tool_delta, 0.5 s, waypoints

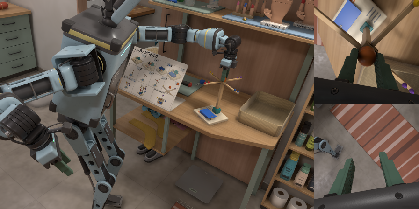R -222 614 601, 43 89 18, 40 0 -92, 42. L 434 647 1375, 0 100 0, 57 0 82, 29. Base. Camera 900, 4 53 85, 100 -8 0

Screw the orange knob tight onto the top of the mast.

R500500500 L501500504501500598472 B500500500
